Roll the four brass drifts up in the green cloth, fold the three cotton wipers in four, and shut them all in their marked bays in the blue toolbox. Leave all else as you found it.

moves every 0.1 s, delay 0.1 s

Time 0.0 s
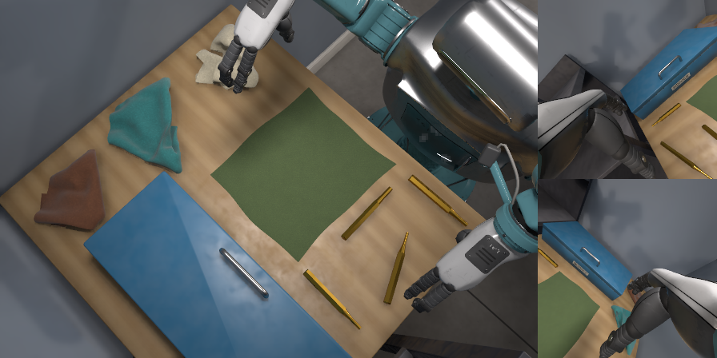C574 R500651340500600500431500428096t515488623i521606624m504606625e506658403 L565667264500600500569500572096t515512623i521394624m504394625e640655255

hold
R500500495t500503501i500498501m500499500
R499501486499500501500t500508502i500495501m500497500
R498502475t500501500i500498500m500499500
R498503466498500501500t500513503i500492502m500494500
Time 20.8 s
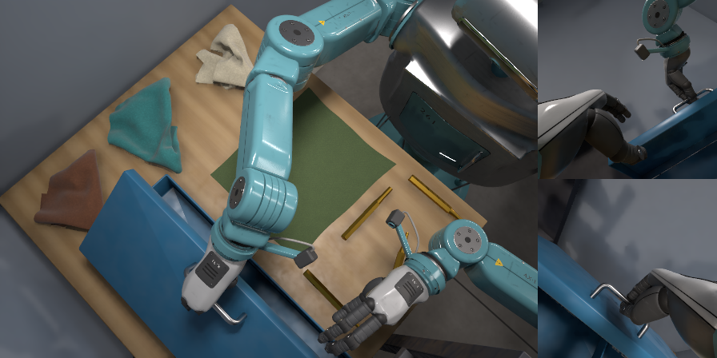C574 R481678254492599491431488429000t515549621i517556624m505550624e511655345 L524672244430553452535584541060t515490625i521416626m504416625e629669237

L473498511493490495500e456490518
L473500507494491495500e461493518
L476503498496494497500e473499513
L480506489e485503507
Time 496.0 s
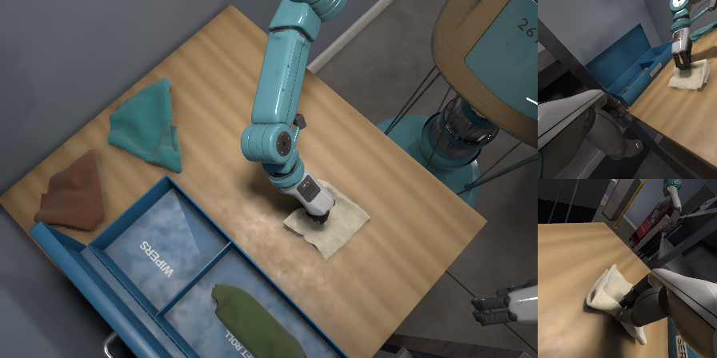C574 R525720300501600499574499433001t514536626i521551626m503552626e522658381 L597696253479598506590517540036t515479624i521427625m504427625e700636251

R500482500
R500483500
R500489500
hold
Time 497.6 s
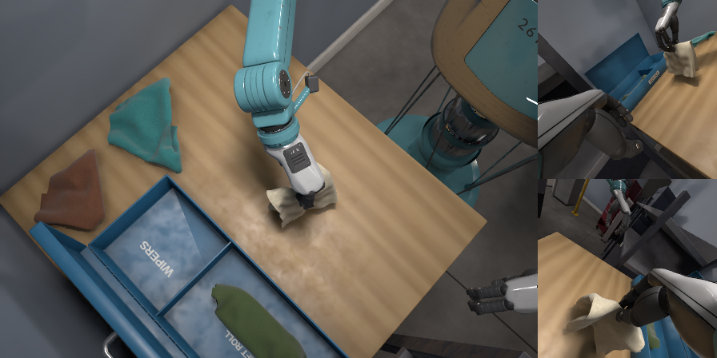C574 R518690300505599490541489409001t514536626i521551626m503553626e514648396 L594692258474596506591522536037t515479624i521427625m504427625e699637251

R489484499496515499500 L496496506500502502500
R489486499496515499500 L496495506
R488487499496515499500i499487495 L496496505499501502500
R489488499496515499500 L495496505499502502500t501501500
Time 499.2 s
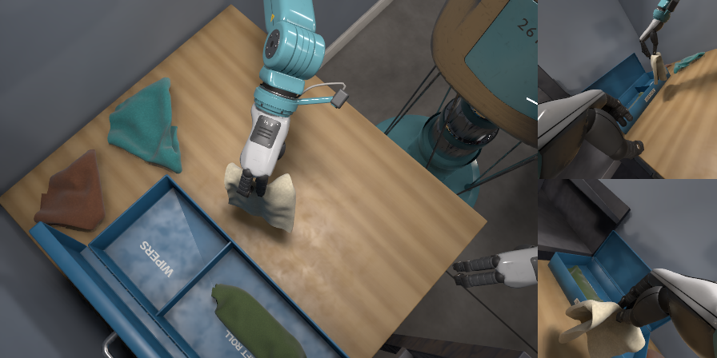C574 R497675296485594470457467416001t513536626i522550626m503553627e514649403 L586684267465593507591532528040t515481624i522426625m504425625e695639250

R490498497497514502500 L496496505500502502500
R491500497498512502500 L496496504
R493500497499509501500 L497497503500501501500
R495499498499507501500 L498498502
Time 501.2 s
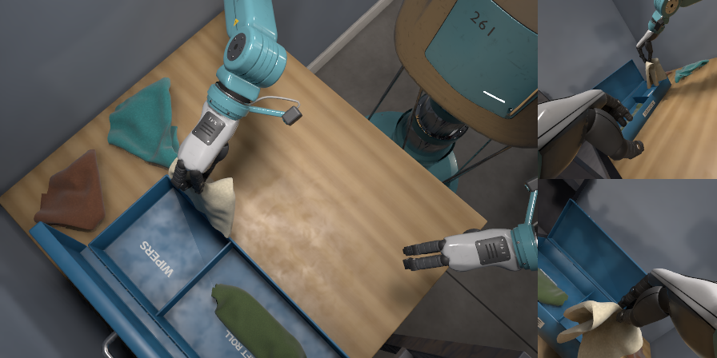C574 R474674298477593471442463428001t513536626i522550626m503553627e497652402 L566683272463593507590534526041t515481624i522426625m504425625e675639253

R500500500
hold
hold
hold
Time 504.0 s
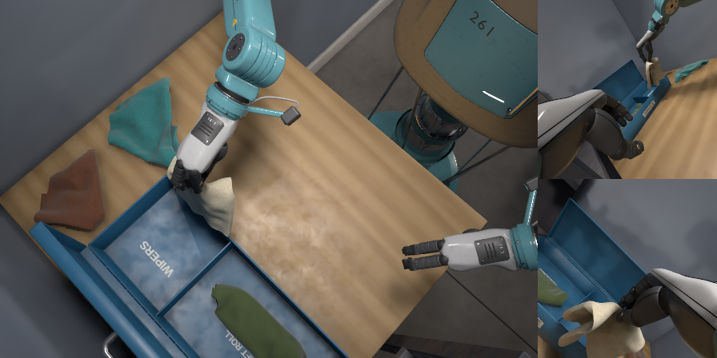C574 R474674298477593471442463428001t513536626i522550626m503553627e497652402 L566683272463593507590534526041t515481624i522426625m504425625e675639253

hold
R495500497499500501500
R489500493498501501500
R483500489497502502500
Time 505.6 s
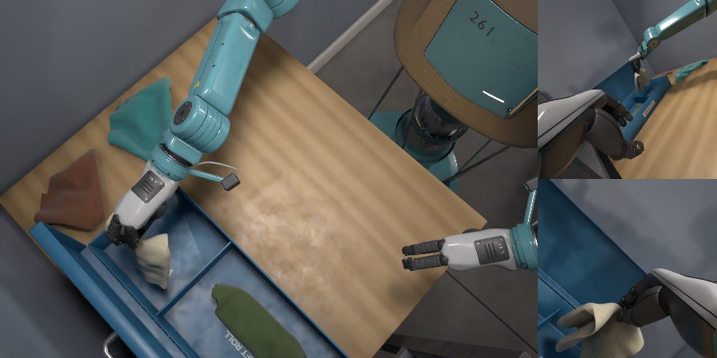C574 R447684275464584460444446438001t513536626i522550626m503553627e504655377 L566683272463593507590534526041t515481624i522426625m504425625e675639253

R491525491
R494525494499500501500
R496521496
R498517497
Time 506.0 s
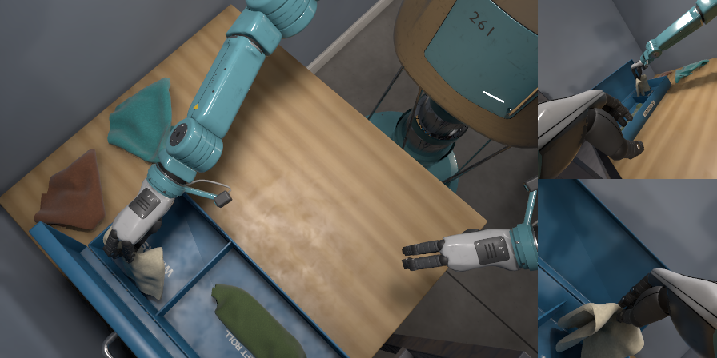C574 R444694272463583458444444439001t513536626i522550626m503553627e509657370 L566683272463593507590534526041t515481624i522426625m504425625e675639253

R499511498
R499506499
hold
hold
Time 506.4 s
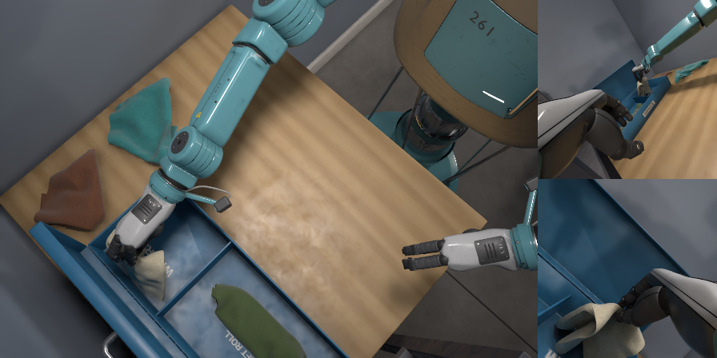C574 R443698271463583458444444439001t513536626i522550626m503553627e511657367 L566683272463593507590534526041t515481624i522426625m504425625e675639253

hold
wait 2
R500499500
hold
hold
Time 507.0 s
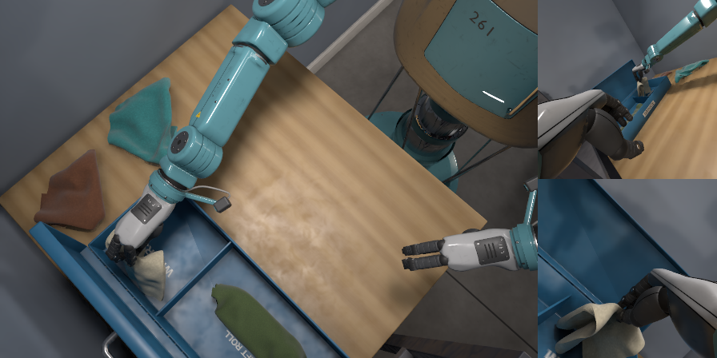C574 R443697271463583458444444439001t513536626i522550626m503553627e511657367 L566683272463593507590534526041t515481624i522426625m504425625e675639253

hold
R502501503
R504502505
R506504507
R508505508
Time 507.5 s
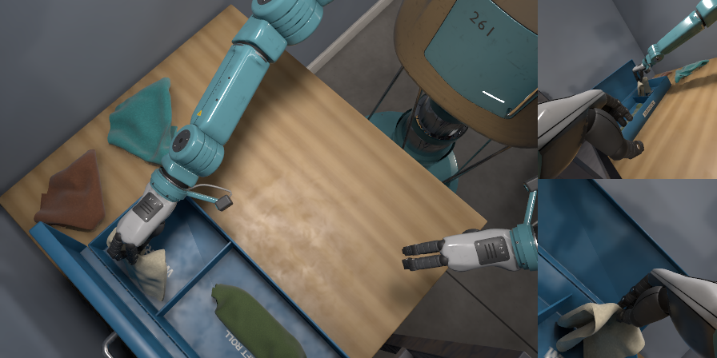C574 R444698273463583458444444439001t513536626i522550626m503553627e510659371 L566683272463593507590534526041t515481624i522426625m504425625e675639253

R509507510e497510517
R509507509500499501500
R509507509501499500500
R509508509
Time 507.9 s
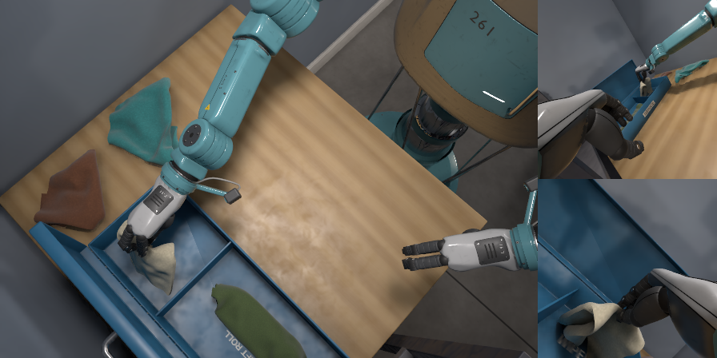C574 R448700276462583458445444438001t513536626i522550626m503553627e510663377 L566683272463593507590534526041t515481624i522426625m504425625e675639253

R508508508502500498500
R507509508503500497500
R506509507504500497500
R507510507504500496500
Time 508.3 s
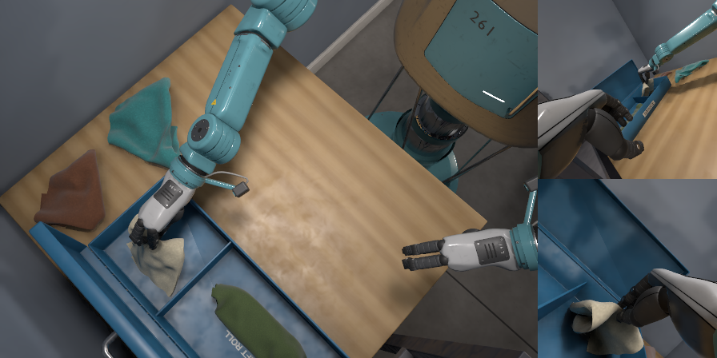C574 R452704280465585461443448436001t513536626i522550626m503553627e509665381 L566683272463593507590534526041t515481624i522426625m504425625e675639253

R506510506505500495500
R505511506506500495500
R505510505506500495500
R504509504506500495500
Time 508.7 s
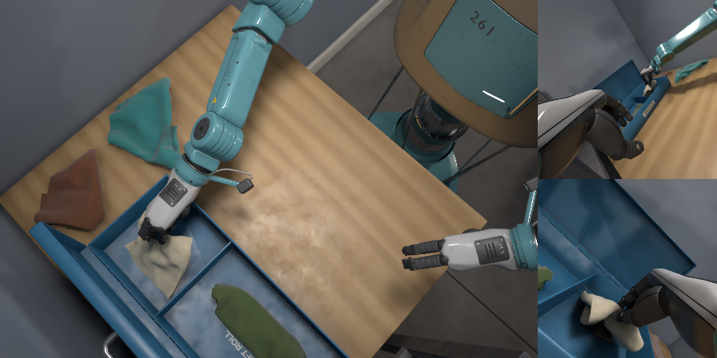C574 R454709283471590468440457433001t513536626i522550626m503553627e508664382 L566683272463593507590534526041t515481624i522426625m504425625e675639253

R503508503506500494500
R503507503506500494500
R502506502506500495500
R502505501505500496500
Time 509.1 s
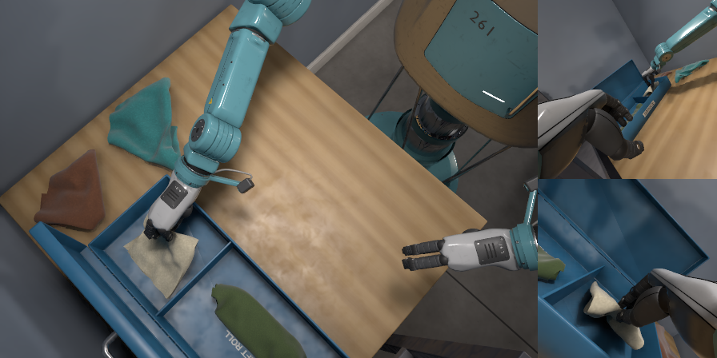C574 R456712285478595476437468430001t513536626i522550626m503553627e507661380 L566683272463593507590534526041t515481624i522426625m504425625e675639253

R501504501504500497500
R501502500502500498500
R500501500501500498500
hold
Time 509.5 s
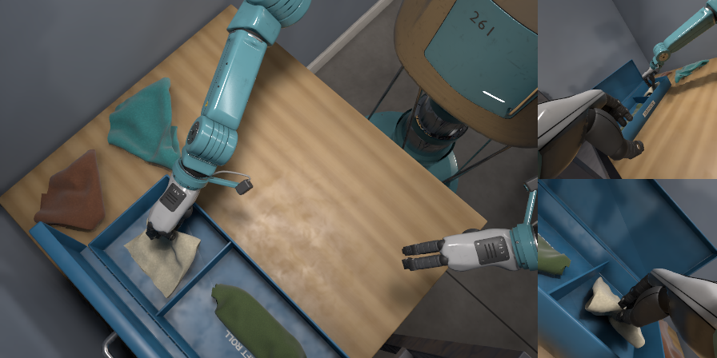C574 R457714285482596481436474428001t513536626i522550626m503553627e507660379 L566683272463593507590534526041t515481624i522426625m504425625e675639253

hold
hold
hold
R500500500502500499500
R500501500504501497500t504521493i498490496m501492496
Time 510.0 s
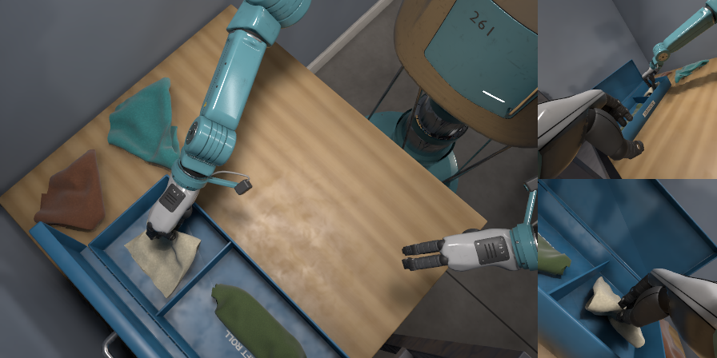C574 R456714285483597481436475428001t513536626i522550626m503553627e507660378 L566683272463593507590534526041t515481624i522426625m504425625e675639253

R500501500505501495500t503510497i498499499m501499498
R501500501505500495500t503507498i499501499
R501499501506500495500t503500499i499509500m501506499
R501498501505500496500t503503499i500504499m500502499
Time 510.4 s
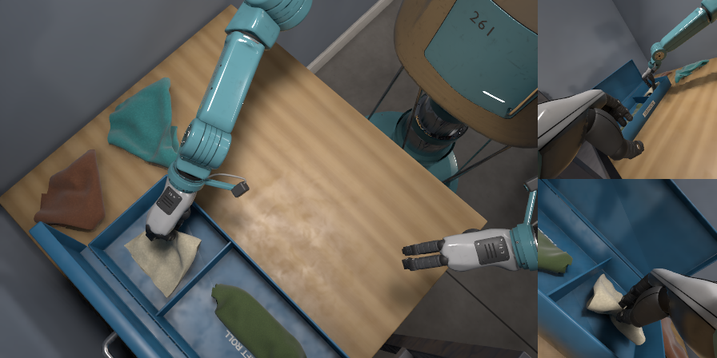C574 R457714286489599488434484427002t513536625i521553626m504554626e507657374 L566683272463593507590534526041t515481624i522426625m504425625e675639253

R501498501505500496500t502497499i499509499m500507499
R501496500504500497500t501498500i500503500m500502500
R501493500502500498500t500492500i500507500m500507500
R500491501501500499500t500496500i500502500m500503500
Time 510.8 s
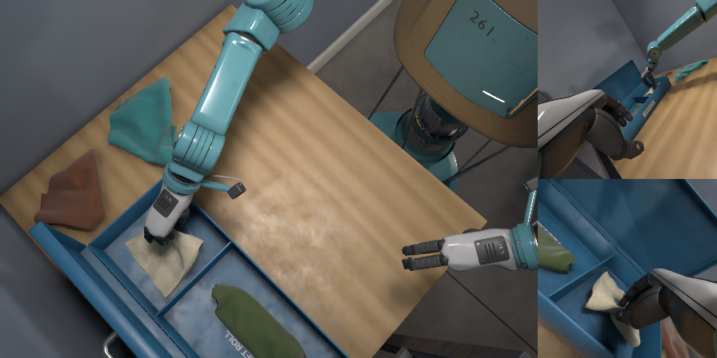C574 R458713286494600495433492426010t516535624i521560625m504559625e506654372 L566683272463593507590534526041t515481624i522426625m504425625e675639253

R499486502501500499500t499492500i500507500m500508500
R501483502t500489500i500511500m500511500e492492506
R501482504t500488500i500512500m500512500
R501482505
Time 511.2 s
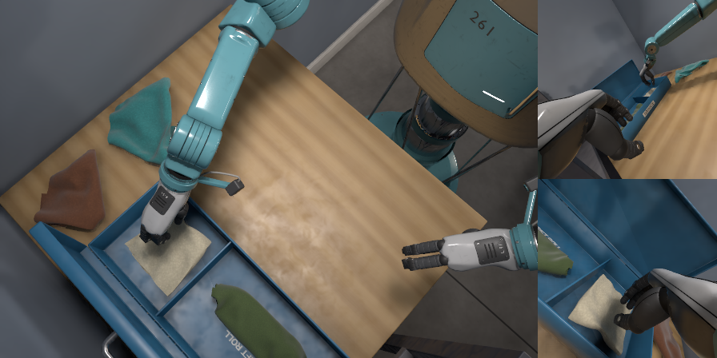C574 R458707287495600496433494426029t515525624i521569625m504569625e504652375 L566683272463593507590534526041t515481624i522426625m504425625e675639253

R501482506
R502482507501501499500
R501483509
R501484509500501500500
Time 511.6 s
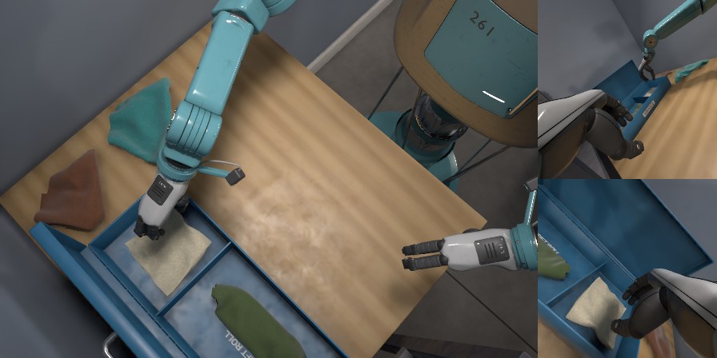C574 R458699290496600496432494426041t515519624i521575625m504575625e501650379 L566683272463593507590534526041t515481624i522426625m504425625e675639253

R501486510500502500500
R501488509
R501492507500501500500
R501494505
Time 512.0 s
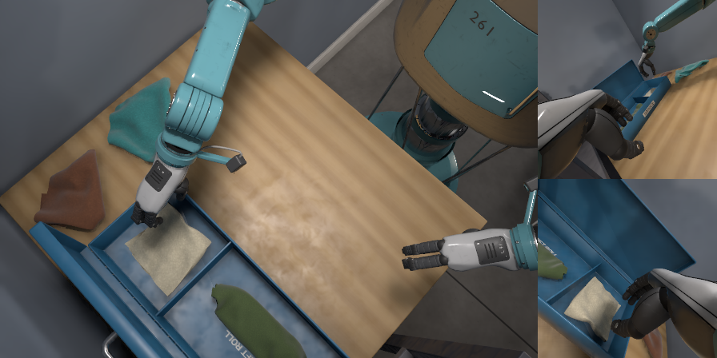C574 R459693294496600496431494428041t515519624i521575625m504575625e499649383 L566683272463593507590534526041t515481624i522426625m504425625e675639253

hold
hold
hold
hold
R499500507500504499500
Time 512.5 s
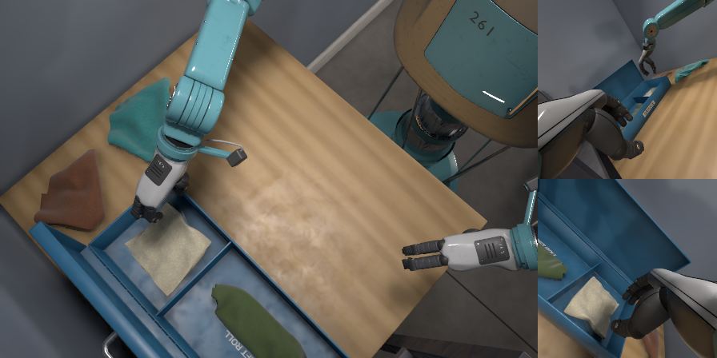C574 R459692295495600496431494428041t515519624i521575625m504575625e498649384 L566683272463593507590534526041t515481624i522426625m504425625e675639253

R498501516500507499500
R497502527500511499500
R497503533500514499500
R497505536501516499500
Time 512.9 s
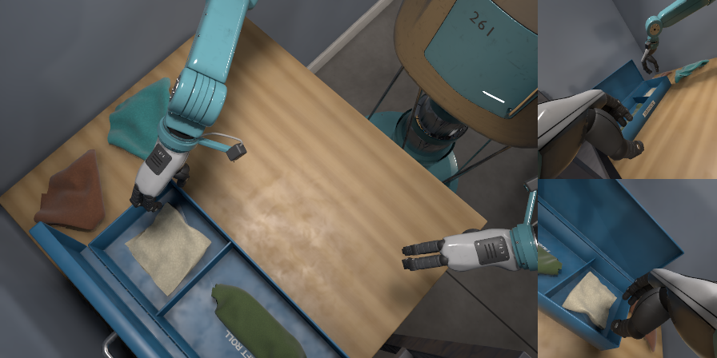C574 R458693303496600496422495437041t515519624i521575625m504575625e497651392 L566683272463593507590534526041t515481624i522426625m504425625e675639253

R497507536501516499500e497501525
R496508536501515499500
R496510536501514498500
R496513534501514498500
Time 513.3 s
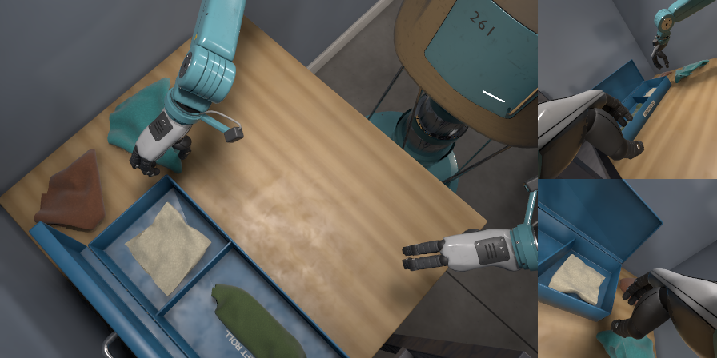C574 R457696318497600498410496456041t515519624i521575625m504575625e496651403 L566683272463593507590534526041t515481624i522426625m504425625e675639253

R496516532501513498500
R497519531501512498500
R497521530501512498500
R497521526501510498500
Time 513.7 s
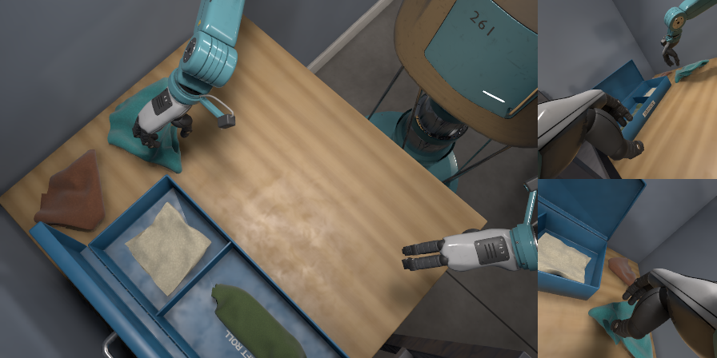C574 R456703332500600499403500474041t515519624i521575625m504575625e497654411 L566683272463593507590534526041t515481624i522426625m504425625e675639253

R497518521501508498500
R498514516501506499500
R499511511501504499500
R499506505500502500500
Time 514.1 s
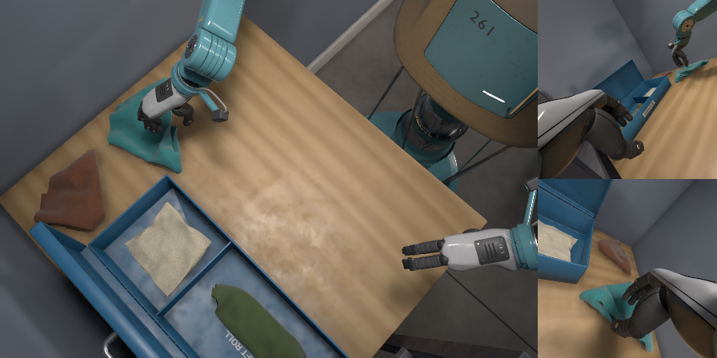C574 R455710340502600500401502485041t515519624i521575625m504575625e499655415 L566683272463593507590534526041t515481624i522426625m504425625e675639253

R500502502
R500500500500500500500
hold
hold
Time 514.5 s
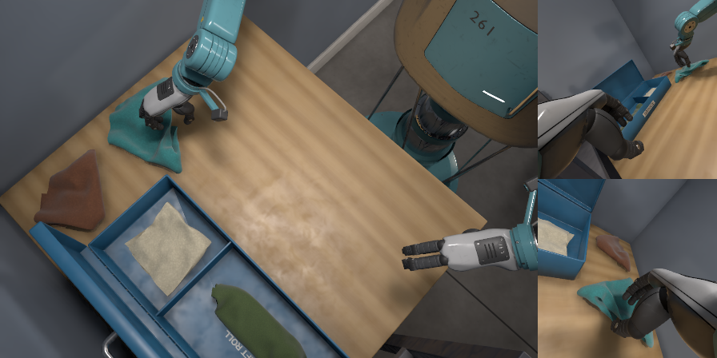C574 R454711341502600500401502486041t515519624i521575625m504575625e499655415 L566683272463593507590534526041t515481624i522426625m504425625e675639253

R500502501
R499504501
R499506502500500501500i500499500m500499500
R499506501
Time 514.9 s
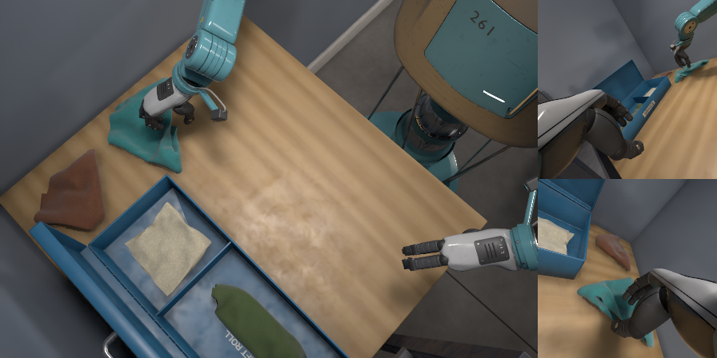C574 R454712342502600500401502486041t515519624i521575625m504575625e499656416 L566683272463593507590534526041t515481624i522426625m504425625e675639253

R499506501500500501500
R500506501
R500506501500500501500i500501500
R499505501i500500501
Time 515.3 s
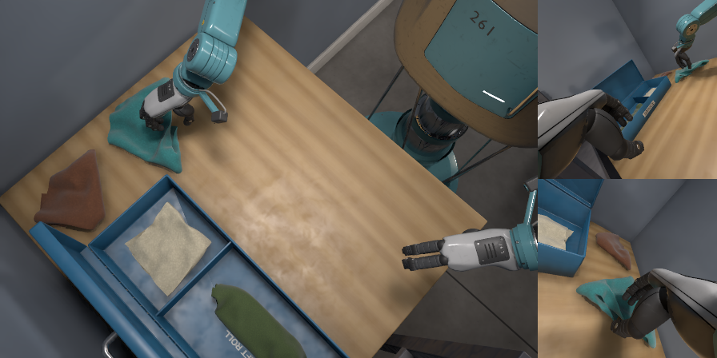C574 R454715342501600500401501486040t515519624i521574625m504574625e500657416 L566683272463593507590534526041t515481624i522426625m504425625e675639253

R499505501
R500506501i500499500
R500506501500500501500
R500506501
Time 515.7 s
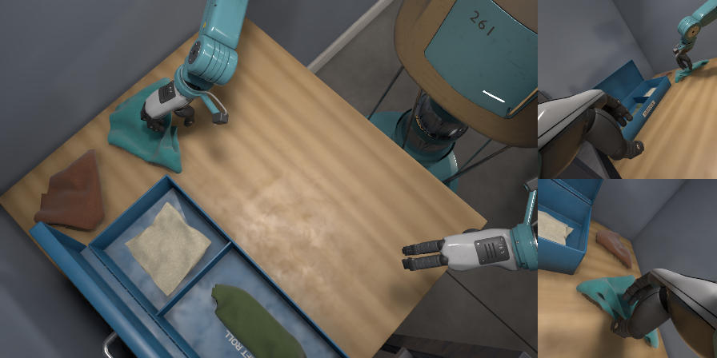C574 R454717343500600500401500486040t515519624i521574626m504574625e500658416 L566683272463593507590534526041t515481624i522426625m504425625e675639253

R500506501
R500506500500500501500
R500506500e499499500
R500506500
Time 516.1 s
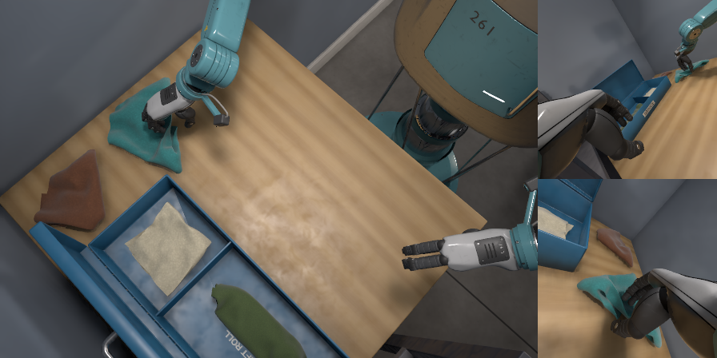C574 R454720343498600500401499486040t515519624i521574625m504574625e500658416 L566683272463593507590534526041t515481624i522426625m504425625e675639253

R499505501t500501500
R500506500500500501500
R500506500
R500506500
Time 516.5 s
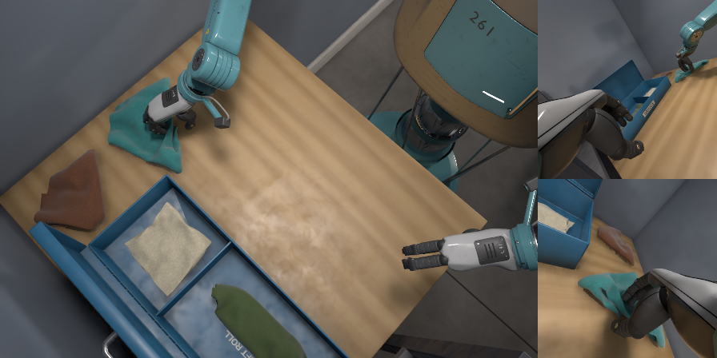C574 R453722343498600500401498486040t515519624i521574625m504574625e501659415 L566683272463593507590534526041t515481624i522426625m504425625e675639253

R500505500
R500505500
R500505500499500501500
hold
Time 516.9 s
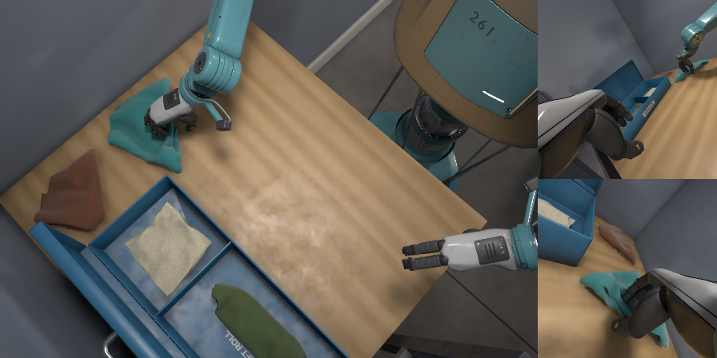C574 R453724343497600500401497486039t515520624i521574625m504574625e501660415 L566683272463593507590534526041t515481624i522426625m504425625e675639253

hold
hold
R500501500
R500502500
R500503500
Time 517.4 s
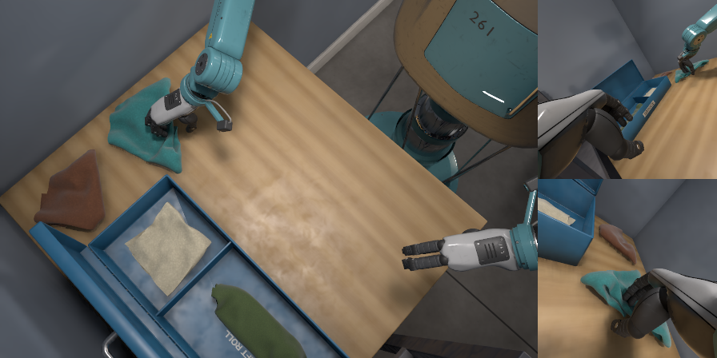C574 R453725343497600499401496486039t515520624i521574625m504574625e501660415 L566683272463593507590534526041t515481624i522426625m504425625e675639253

R500503500
R500504500
R500504500
R500503500t500505500i500496500m500496500
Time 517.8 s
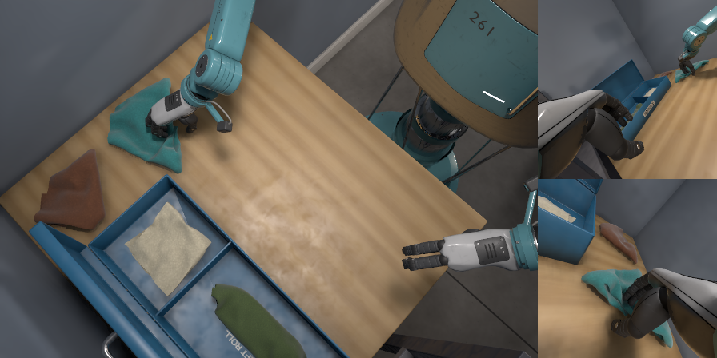C574 R453726343496600499401496486039t515520624i521573625m504574625e502661415 L566683272463593507590534526041t515481624i522426625m504425625e675639253

hold
Ri500496500m500496500
Rt500504500i500496500m500496500
Rt500504500i500496500m500496500
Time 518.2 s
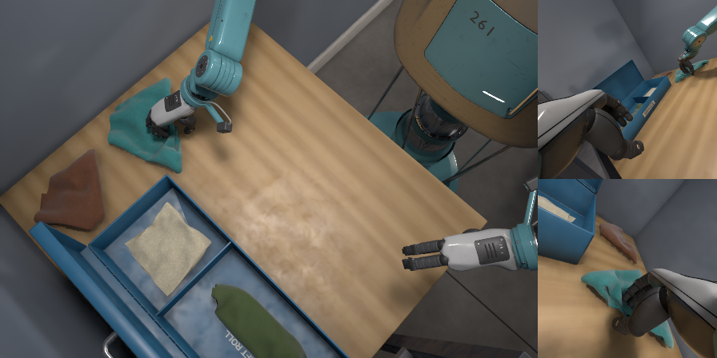C574 R453726343496600499401496486031t515524624i521570625m504570625e502661415 L566683272463593507590534526041t515481624i522426625m504425625e675639253

Rt500504500i500496500m500496500
Rt500504500i500496500m500496500
Rt500504500i500496500m500496500
Rt500504500i500496500m500496500
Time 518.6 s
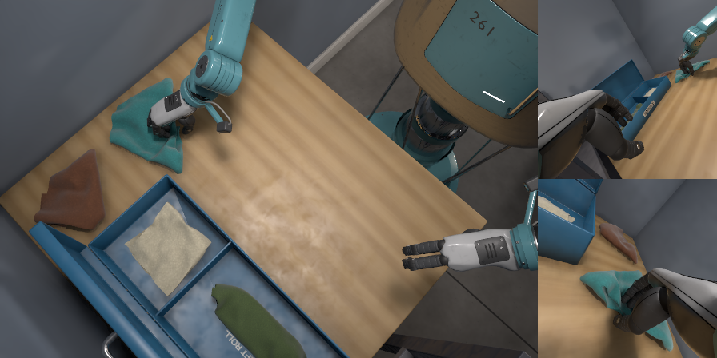C574 R453726343496600499401496486023t516529624i521566625m504566625e502661415 L566683272463593507590534526041t515481624i522426625m504425625e675639253

Rt499504500i500496500m500496500
Rt499504500i500496500m500496500
Rt500504500i500495500m500496500
R501504501t500505500i500495500m500496500
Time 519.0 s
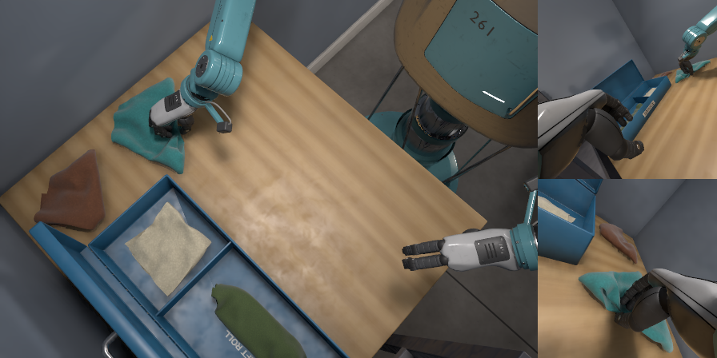C574 R453726343496600499401496486014t515533625i521562625m504562625e502661415 L566683272463593507590534526041t515481624i522426625m504425625e675639253

Rt500505500i500495500m500495500
Rt500506500i500498500m500495500
Rt500507499i500499499m500495500
Rt500503499m500494500
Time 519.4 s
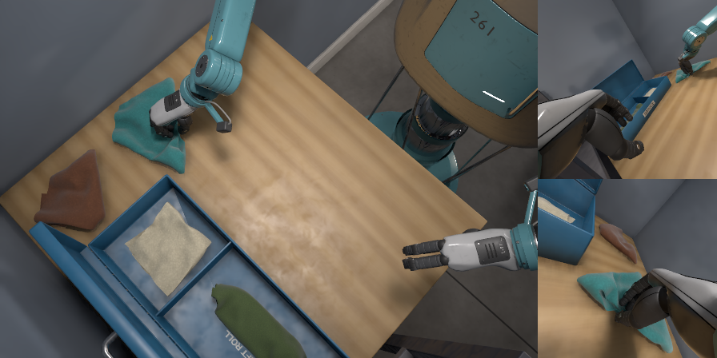C574 R453726343496600499401496486010t515534626i521561626m504558626e502661415 L566683272463593507590534526041t515481624i522426625m504425625e675639253

R501505501m500494500
R501505501501500499500m500496499
Rt501507498i500498500m500499499
Rt501511497i500496499m500499498
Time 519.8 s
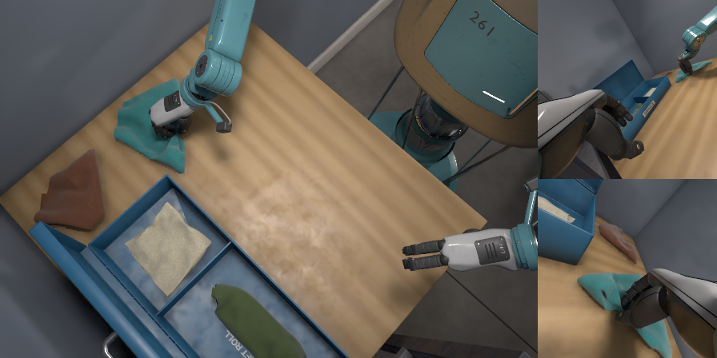C574 R453726343496600500401496486006t515536625i521560625m504554625e502661414 L566683272463593507590534526041t515481624i522426625m504425625e675639253

Rt501512497i500495499m500498499
hold
R501505501
hold
Rt501509497i500495498
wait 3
R501504501t502511496i500494498m500496498 L499501500502500500500
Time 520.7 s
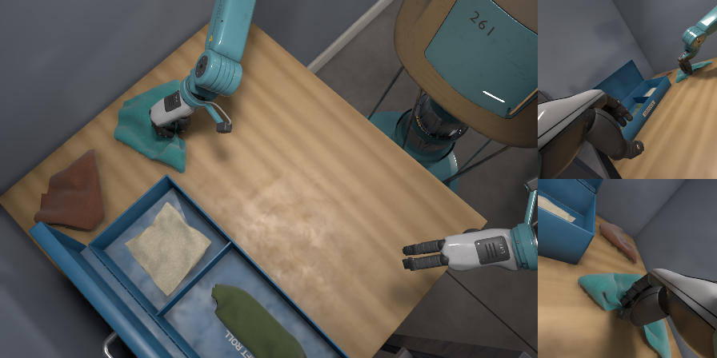C574 R453726343496600500401496486002t515540624i521559625m504555625e502661414 L566683272463593507590534526041t515481624i522426625m504425625e675639253

R501503501t502517494i499490497m501494498 L497501500504500501500
R501501501t502518493m501494497 L496501501505501501500
R501499501i499490496 L496502502507501501500
R501496500m500493497 L496502501508501502500
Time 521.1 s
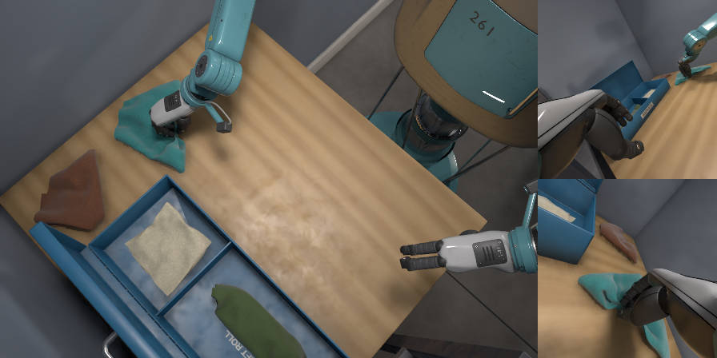C574 R453726343496600500401496486001t515541624i521558625m505555625e501661415 L565683273462591515590533528041t515481624i521426625m504425625e675640253

R500493500 L495502501508500502500t500499500i500501500
R500491500i500491497 L495502501508500502500
R500490500 L495502502508500502500
R504489497500499500500 L496503501508500502500m500501500
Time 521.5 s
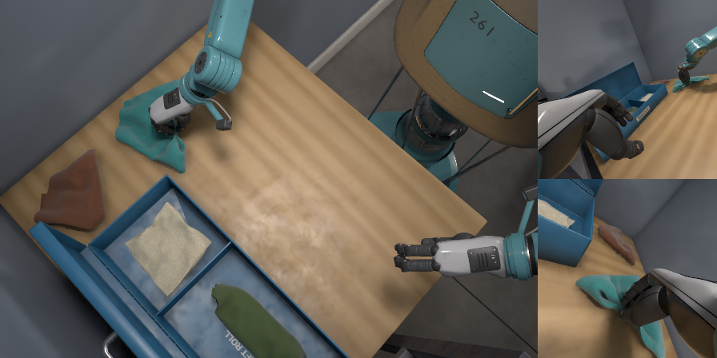C574 R453723343497600500401497486001t515541624i521557624m504556626e501659415 L563684274460588525589532531039t515480624i521426625m504425625e674640253

R509487494500498501500 L496503502508501502500
R515483490500497502500 L496503501508501502500
R518479487500496502500 L495502501508500502500
R520477485499495502500 L495502501508500502500
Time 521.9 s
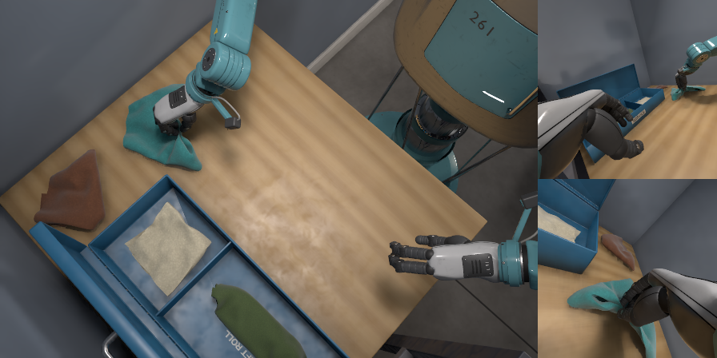C574 R459715339494600499402494482001t515541624i521557625m504556626e500658416 L561685275457583536589531535039t515480624i521427625m504426625e673641252

R521477484499495503500 L495502502508500502500
R520477483499495503500 L495502501508500502500
R520478482499494503500t502518493 L495503501508500502500
R519478482499493504500e497496491 L496503501508500501500
